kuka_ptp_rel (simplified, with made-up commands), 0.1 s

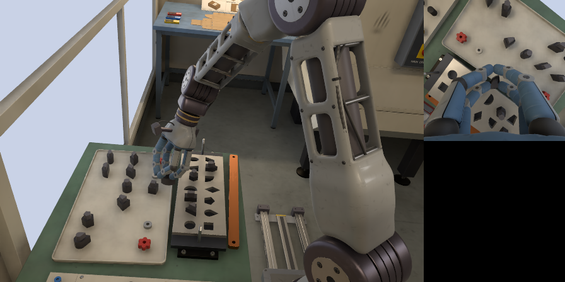R joints 57 25 115 31 46 -28, 636 -353 939, 30 23 -93, 61 -79 1, 0, tips 19 -8 146, 18 5 146, -18 14 147, -18 -14 146. Torso joints 386. Base. Camera 576 342 1518, -6 -83 -56, -100 1 10

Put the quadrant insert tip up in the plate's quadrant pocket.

PTP_REL {A1 1.93, A2 1.14, A3 -2.10, A4 -2.81, A5 3.59, A6 -5.99}
